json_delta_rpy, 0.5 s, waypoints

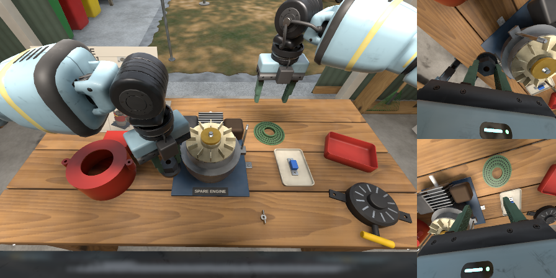R 604 -183 202, 0 -1 -100, -1 -100 1, 71. L 397 94 180, 0 -1 -100, 58 -81 0, 34. Base. Head 0 52. Camera 181 0 543, 62 0 -79, 0 -100 0

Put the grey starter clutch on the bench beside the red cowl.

{"right": {"position": {"x": -70.1, "y": 111.8, "z": 23.1}, "rotation": {"roll": 0.0, "pitch": 0.3, "yaw": 0.0}}, "left": {"position": {"x": -59.1, "y": 63.5, "z": -103.5}, "rotation": {"roll": 0.1, "pitch": 0.1, "yaw": 7.3}, "grip": 0.20}, "base": {"forward": -0.1, "left": 0.2, "turn_left": 0.0}}
